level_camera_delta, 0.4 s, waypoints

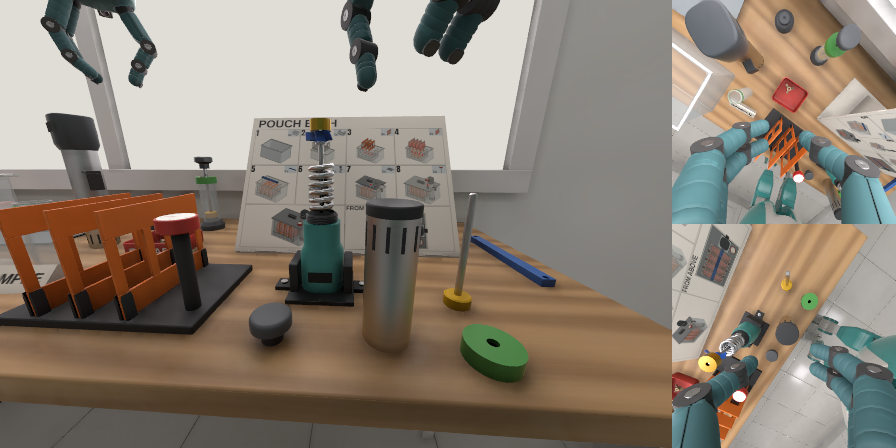R 46 -80 193, 0 100 1, 50 1 -87, 56, tips 0 -37 145, 12 36 146, -12 36 146. L -347 -138 399, 1 100 0, 85 -1 53, 32, tips 0 25 146, 12 -24 147, -12 -24 146. Base. Camera 165, 0 26 97, 100 0 0

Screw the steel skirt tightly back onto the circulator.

R503568495499425499501t500500500i500500500m500500500 L500501500500500500501t500500499i500499500m500500500 B500500500
